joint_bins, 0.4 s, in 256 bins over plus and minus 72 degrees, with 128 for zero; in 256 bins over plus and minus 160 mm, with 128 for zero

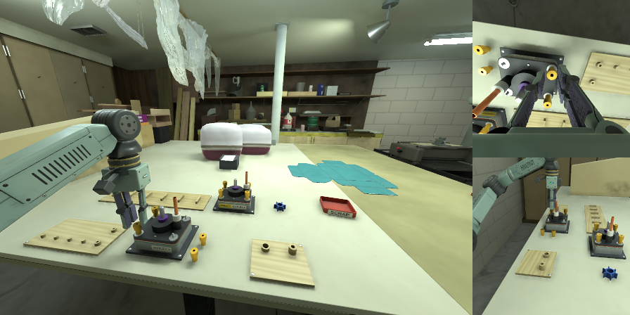R joints -60 115 64 88 63 114 163, 678 79 98, -1 0 -100, 39 92 0, 24. Torso joints 595. Base. Camera 243 -35 372, 89 -36 -28, -37 -93 0

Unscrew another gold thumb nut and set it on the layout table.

128 127 128 130 129 127 127 50 128 128 128 128
